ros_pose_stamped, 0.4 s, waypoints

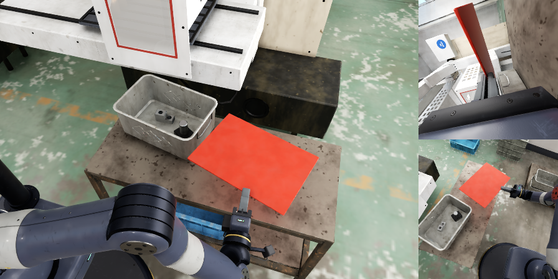R 518 352 157, -9 100 0, 1 0 -100, 4. Camera 559 -89 943, -19 59 -78, 95 30 -1
pose: {position: {x: 0.5180, y: 0.3525, z: 0.1570}, orientation: {x: -0.708, y: -0.033, z: 0.028, w: 0.705}}
gripper: {position: 0.0035}

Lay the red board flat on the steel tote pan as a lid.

pose: {position: {x: 0.3949, y: 0.3992, z: 0.2074}, orientation: {x: -0.702, y: -0.050, z: 0.047, w: 0.709}}
gripper: {position: 0.0004}
